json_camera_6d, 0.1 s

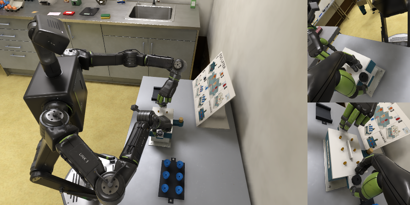R 32 146 1018, -2 72 70, 72 -48 51, 38, tips 15 20 124, 24 73 125, 7 74 125, -10 40 66, -22 39 60. L 59 -5 1152, -1 71 70, 61 -55 57, 42, tips 15 -18 125, 24 -76 125, 7 -75 126, -10 -40 66, -22 -39 60. Base. Camera 938, 1 -71 -70
{"right": {"position": [0.032, 0.146, 1.018], "rotation": [-0.698, -0.510, 0.503, 0.716, -0.478, 0.510], "gripper": 0.038, "thumb": [0.015, 0.020, 0.124], "index": [0.024, 0.073, 0.125], "middle": [0.007, 0.074, 0.125], "ring": [-0.010, 0.040, 0.066], "little": [-0.022, 0.039, 0.060]}, "left": {"position": [0.059, -0.005, 1.152], "rotation": [-0.792, -0.434, 0.430, 0.611, -0.553, 0.566], "gripper": 0.042, "thumb": [0.015, -0.018, 0.125], "index": [0.024, -0.076, 0.125], "middle": [0.007, -0.075, 0.126], "ring": [-0.010, -0.040, 0.066], "little": [-0.022, -0.039, 0.060]}, "base": [0.000, 0.000, 0.000]}

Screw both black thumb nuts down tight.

{"right": {"position": [0.031, 0.146, 1.018], "rotation": [-0.697, -0.511, 0.503, 0.717, -0.477, 0.509], "gripper": 0.038, "thumb": [0.015, 0.020, 0.124], "index": [0.024, 0.073, 0.125], "middle": [0.007, 0.074, 0.125], "ring": [-0.010, 0.040, 0.066], "little": [-0.021, 0.039, 0.060]}, "left": {"position": [0.058, 0.001, 1.158], "rotation": [-0.792, -0.435, 0.430, 0.611, -0.553, 0.566], "gripper": 0.029, "thumb": [0.015, -0.026, 0.123], "index": [0.024, -0.073, 0.125], "middle": [0.007, -0.071, 0.125], "ring": [-0.010, -0.040, 0.066], "little": [-0.021, -0.039, 0.060]}, "base": [0.000, 0.000, 0.000]}
